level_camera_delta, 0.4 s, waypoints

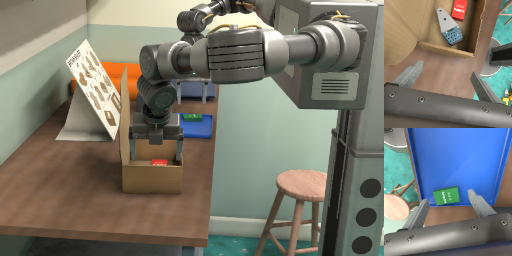R 19 568 2013, 0 100 0, -99 0 -14, 81. L -70 517 1332, -2 90 43, 100 0 4, 100. Base. Camera 653, 1 32 95, 100 -4 0

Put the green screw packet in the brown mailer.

R505504527501504500500 L500500499500500500500 B500500500
